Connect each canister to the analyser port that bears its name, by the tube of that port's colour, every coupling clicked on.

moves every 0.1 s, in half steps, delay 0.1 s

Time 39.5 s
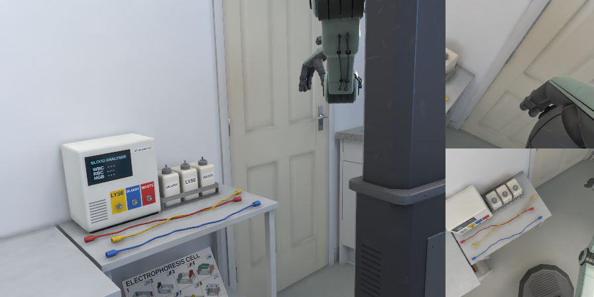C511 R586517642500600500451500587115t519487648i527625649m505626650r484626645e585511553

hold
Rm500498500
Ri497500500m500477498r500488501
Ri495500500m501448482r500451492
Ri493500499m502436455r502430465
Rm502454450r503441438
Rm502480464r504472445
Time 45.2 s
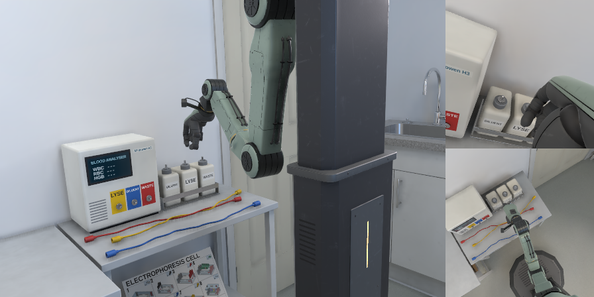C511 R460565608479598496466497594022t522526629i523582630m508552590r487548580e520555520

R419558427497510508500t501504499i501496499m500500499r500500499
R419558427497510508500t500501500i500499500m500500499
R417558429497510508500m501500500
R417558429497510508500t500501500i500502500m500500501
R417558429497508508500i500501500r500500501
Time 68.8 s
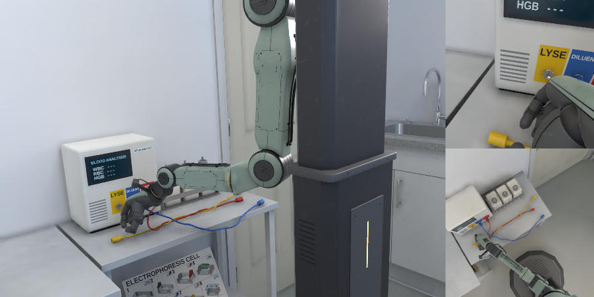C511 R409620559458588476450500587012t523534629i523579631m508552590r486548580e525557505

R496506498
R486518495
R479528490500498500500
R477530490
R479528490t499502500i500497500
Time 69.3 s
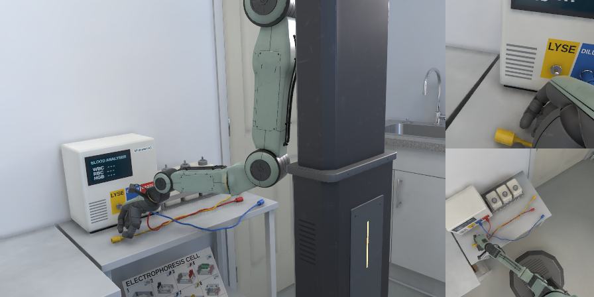C511 R406624557459588476449500586012t523534629i523579631m508552590r486548580e522557506

R483520492t500504500i501495500
R490514495t500504500i501495500
R496506498i501495500
Ri500495500
Rt500499499i500498499
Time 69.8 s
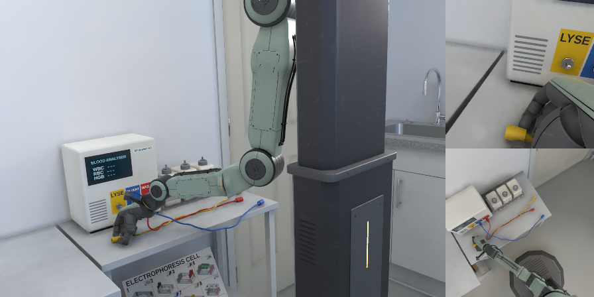C511 R403628556459588476449500586005t523538629i524573631m508552590r486548580e519557508

R500502500t501511494i502487493m500500497r500501497
R500496498500504502500t502521489i504479487m500499496r500500496
R502478498500516502500t502520491i504481490
R502462498500528500500t502515494i503486493m500500496r500500497
R504452498500534500500t502512495i501488494m500500496r500500497
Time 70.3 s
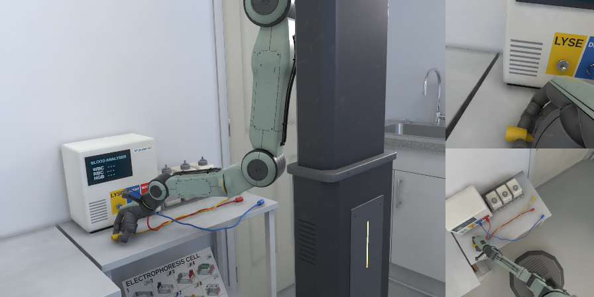C511 R403625556456587479457500590002t522540627i525570630m508551586r486548576e520557507

R504446498502538502500t502515493i502485492m500500496r500500497
R504442500502542502500t503519491i502481489m500500496r500501497
R504438500500546502500t503522489i504479487m500500496r500501497
R506442505500550502500t504524487i505477485m500500496r500501497
R507452511502550502500t504525486i504476484m500501497r500501497
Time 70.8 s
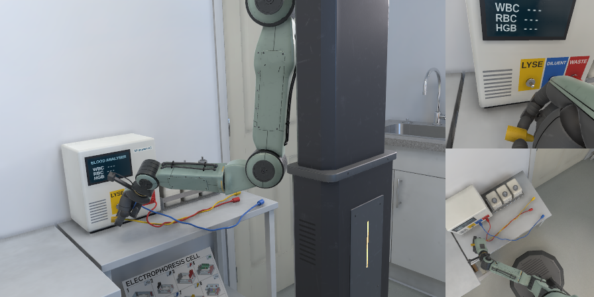C511 R404610557449586498495499600002t521540627i526570630m508552579r486549571e522557505

R506464519502550502500r500501497
R507476525500552502500m500502499r500501498
R509488533500550500500
R512500543500550500500
R509508549500552500500
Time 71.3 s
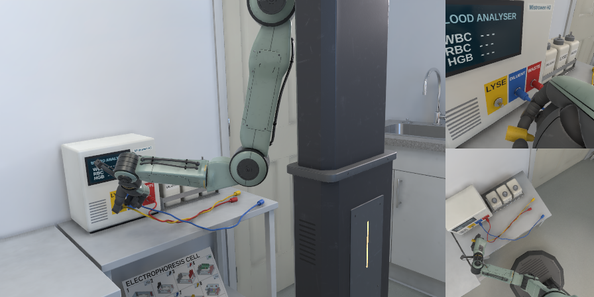C511 R407603565452585523542499591002t521540627i525570630m508554576r486551568e511556506

R505514551500552500500
R497516546500548500500
R488520535500544500500
R483520528500540500500
R481526526500532500500
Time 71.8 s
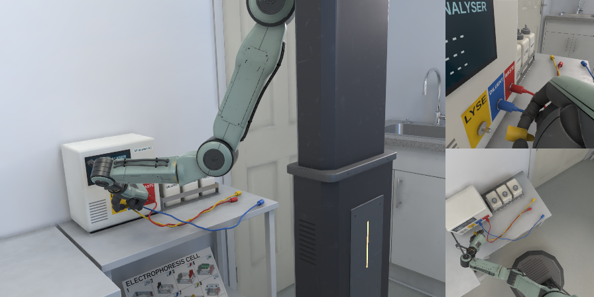C511 R407607577466584542578500563002t521540627i525570630m508554576r486551568e490549512

R484528520500520500500
R491516511500510500500
R498504502
Rt505523488i504478486m500500499r500501499
Rt504519491i503481489m500501498r500501498
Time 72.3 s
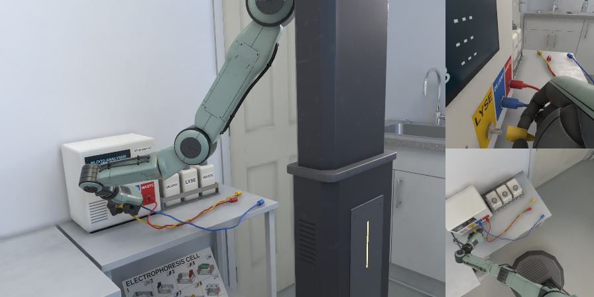C511 R404612581472584547586500552002t521540627i525570630m508554576r486551568e476542516

Rt503515493i502484491m500501497r500501497
Rt503511495i502488494r500501498
Rt503510495m500500499r500501500
Rm500500501r500500501
R500500502
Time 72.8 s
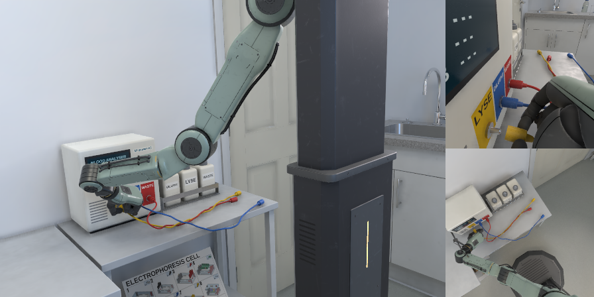C511 R404612581472584547585500552004t522539628i525570630m508555573r486552566e476542516

R501508506
R499512510
R497508510
R495500510
R493496509
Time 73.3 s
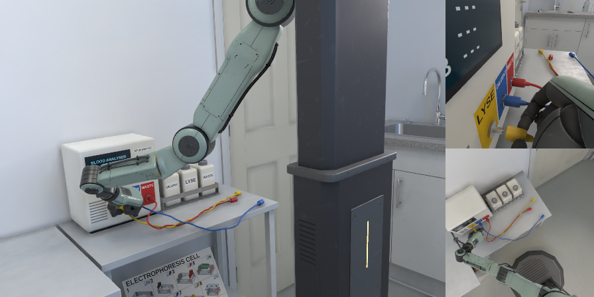C511 R403614583472584547585500552004t522539627i525570630m508555574r486552566e474541517

R491496509
R491494509
R489492509500502502500t502512495m500499501r500500501
R487494511t502515494i502486492
R484496514500502500500t503517493i503483490
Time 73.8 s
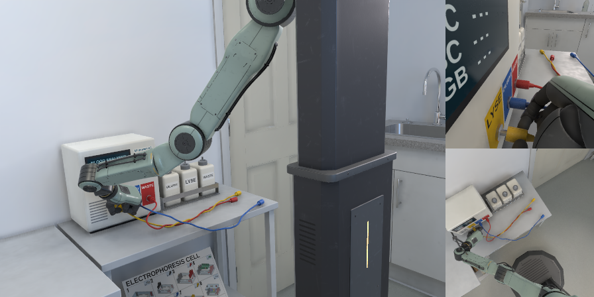C511 R402612585472584547586500551004t521539627i525571630m508554575r486552567e472539518

R484496514t504520491i504481488
R482494516500502500500t506523488i505477486
R478494520t506525487i505475485
R475494524500502502500i505475484
R480496520t507525486
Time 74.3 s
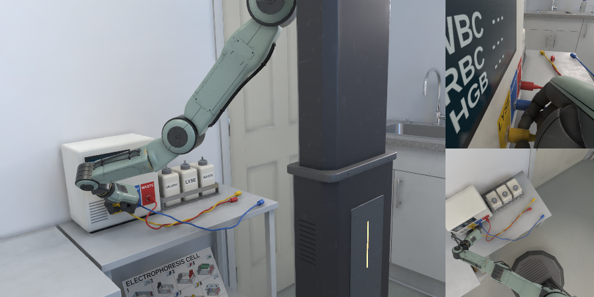C511 R400612587473584548587500549002t517541626i524570630m508554575r486552567e467535520

R480496520500502500500t509525487
hold
R482498518
hold
hold
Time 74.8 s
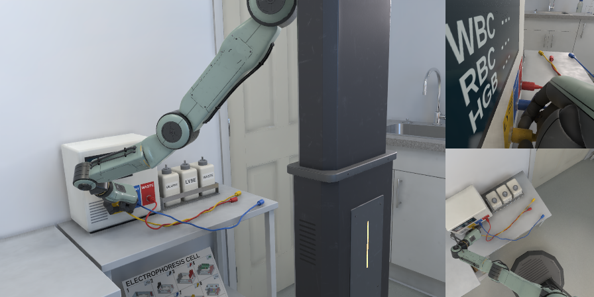C511 R399612588474584549588499548001t515542625i525570630m508554575r486552567e463531521

R487498513
R491498509500496502500
R495500506
R500500502500496500500t511524488
R502500498t509517493i503482490m500499503r500498503
